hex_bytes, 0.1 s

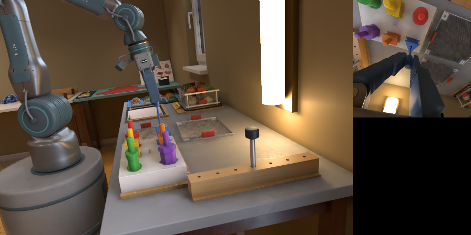R -82 143 773, 17 99 3, -16 0 99, 14. Base. Camera 336, -3 26 96, 99 11 0

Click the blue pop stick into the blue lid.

80380081B800800800FEF800800800
